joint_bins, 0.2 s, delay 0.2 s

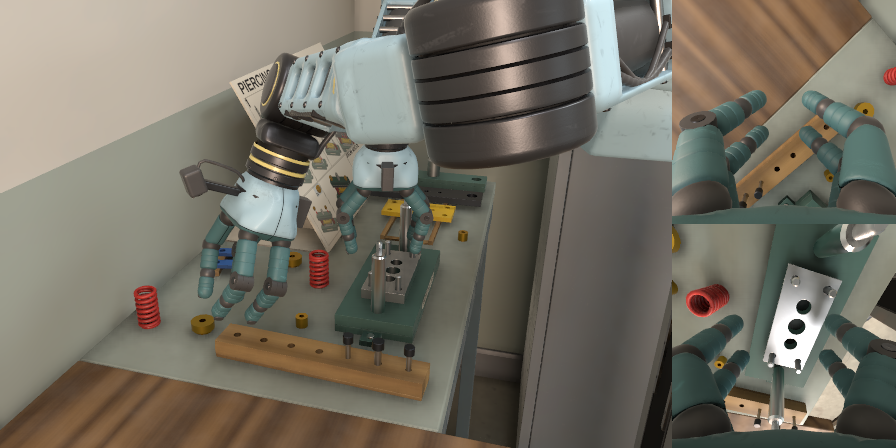R joints 90 -1 -105 96 -93 78 80, 343 80 907, 2 -5 -100, -96 -29 -1, 68, tips 19 -42 131, 19 42 131, -19 42 131, -19 -42 131. L joints 92 71 -107 124 -122 82 14, 446 330 935, 28 29 -91, 71 -70 0, 29, tips 19 23 131, 19 -23 131, -19 -23 131, -19 23 131. Torso joints 725. Base. Camera 166 850 1273, 28 -87 -40, -95 -30 -1

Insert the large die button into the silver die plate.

131 128 121 119 113 115 49 155 128 128 128 128 128 128 128 128 128 128 128 128 128 128 128 128 128 128 128 68 128 128 128 128 128 128 128 128 128 128 128 128 128 128 128 128
